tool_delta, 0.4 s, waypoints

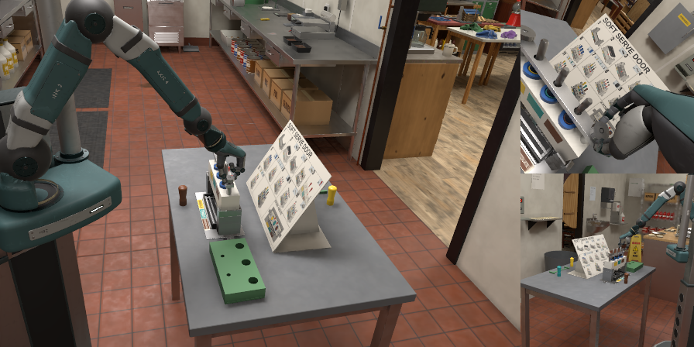R -41 659 1149, 0 100 0, 87 0 49, 12, tips 10 26 124, 20 63 125, 6 44 70. Base. Camera 1714, 4 49 87, 100 -7 0

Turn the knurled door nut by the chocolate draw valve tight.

R500499500500500500505t507495500i495505500m500500499 B500500500
